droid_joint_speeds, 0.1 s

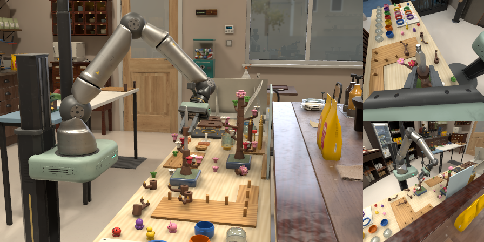R joints -32 30 -12 106 -33 80 -37, 455 33 195, -20 -73 -65, -96 26 0, 27. Torso joints 491. Camera 740 -1422 526, -20 96 -19, 98 20 0

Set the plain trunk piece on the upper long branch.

[0.03, 0.27, 0.02, 0.06, -0.01, -0.28, 0.18, 0.80, 0.000]
